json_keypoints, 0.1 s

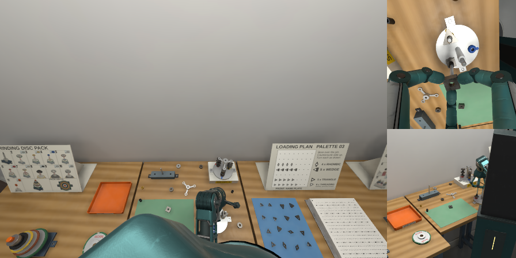R 286 163 959, -3 1 -100, -100 -6 3, 25, tips 0 -23 136, 18 10 136, -17 10 136. Base. Head 50 46. Camera 82 62 1729, 45 53 -72, 76 -65 0
{"arm": {"points": [289.8, 162.4, 1078.9, 308.5, 164.5, 958.3, 263.2, 161.8, 959.7], "thumb": [0.0, -22.6, 135.7], "index": [17.6, 10.1, 135.7], "middle": [-17.4, 10.1, 135.6]}, "base": [0.0, 0.0, 0.000], "head": [0.869, 0.803]}

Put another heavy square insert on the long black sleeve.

{"arm": {"points": [290.5, 161.8, 1064.8, 300.4, 163.3, 944.3, 269.7, 161.5, 945.6], "thumb": [0.0, -18.0, 133.5], "index": [11.5, 4.1, 130.7], "middle": [-11.3, 5.0, 130.8]}, "head": [0.867, 0.803]}
